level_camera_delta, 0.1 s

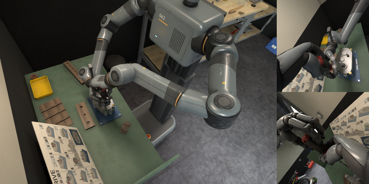R -78 723 450, 93 -1 -37, -37 1 -93, 3, tips 17 37 123, 24 57 125, 6 57 125, -14 57 121. L -104 670 461, 0 100 0, 93 0 -36, 42, tips 17 -17 124, 26 -76 124, 6 -76 125, -13 -40 67. Base. Camera 1807, 8 82 57, 99 -10 0

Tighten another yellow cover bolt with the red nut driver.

R500500500500500500499t500501500i500500500m500500500r500500500 L500500500500500500488t500491500i499508500m500509500r500500500 B500500500
